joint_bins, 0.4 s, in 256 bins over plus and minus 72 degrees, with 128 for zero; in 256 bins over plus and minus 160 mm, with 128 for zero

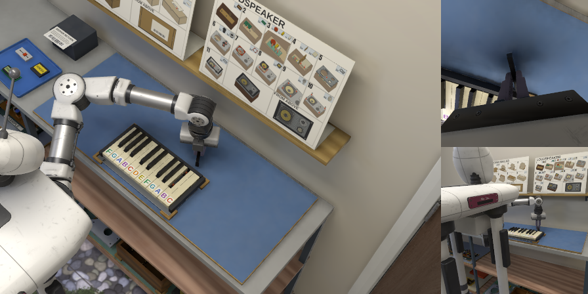R joints -43 110 83 106 75 92 -98, 715 -93 53, 9 5 -99, 55 -84 0, 9. Torso joints 448. Base. Camera -78 -715 1480, 48 33 -81, 65 -76 7

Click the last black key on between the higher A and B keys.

124 124 115 132 127 134 184 0 127 128 128 128
